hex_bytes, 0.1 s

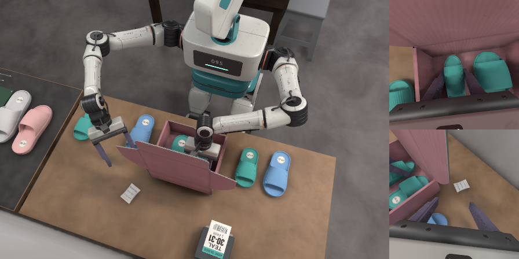R -321 1064 390, 23 86 -46, -92 4 -39, 97. L -18 1145 359, -11 94 -33, -95 0 30, 58. Base. Camera 1178, -3 90 43, 100 3 0

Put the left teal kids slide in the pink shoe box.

87E8988CB86783972537A7FF8008088008008003C9800800800
